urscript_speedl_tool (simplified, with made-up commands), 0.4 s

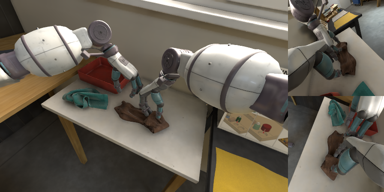R 90 456 390, 23 92 -33, -70 39 59, 35, tips 21 30 153, 30 86 154, 6 86 154. L -36 415 473, 3 100 0, -95 3 30, 42, tips 21 -27 153, 30 -89 155, 6 -90 154. Base. Camera 514, 8 68 73, 99 -11 0

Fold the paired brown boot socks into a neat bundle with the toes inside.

right: speedl(in_tool([0.009, -0.091, -0.064, -0.10, 0.04, 0.13]), a=5)
right: rq_move(181)
right: set_thumb([0.000, 0.000, 0.000])
right: set_index([0.000, 0.000, 0.000])
right: set_middle([0.000, 0.000, 0.000])
left: speedl(in_tool([0.000, 0.000, 0.000, 0.00, 0.00, 0.00]), a=5)
left: rq_move(165)
left: set_thumb([0.000, 0.000, 0.000])
left: set_index([0.000, 0.000, 0.000])
left: set_middle([0.000, 0.000, 0.000])
set_base([0.000, 0.000, 0.000])
